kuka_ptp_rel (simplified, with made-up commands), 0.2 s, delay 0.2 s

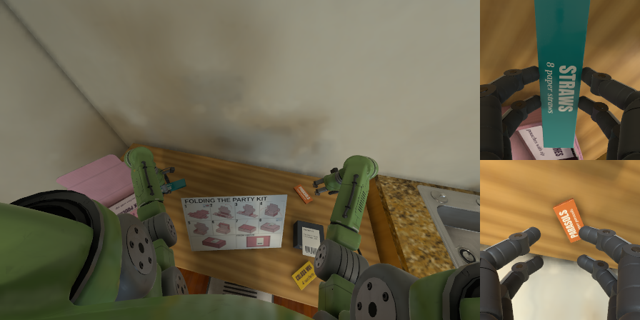R joints 20 -23 77 50 45 -117 -82, 498 -321 173, 17 4 -98, -22 98 0, 40, tips 19 -28 147, 18 28 147, -18 28 147, -18 -28 146. L joints 38 -20 75 40 40 -117 33, 405 445 123, 0 -1 -100, -86 -52 0, 40, tips 19 28 146, 18 -28 146, -18 -28 146, -18 28 146. Torso joints 820. Base. Camera 105 12 858, 59 10 -80, 16 -99 0

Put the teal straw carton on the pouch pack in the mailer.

L: PTP_REL {A1 6.17, A2 7.11, A3 -3.58, A4 -4.10, A5 -0.45, A6 0.31, A7 -2.32}
L: GRIP(25.0)
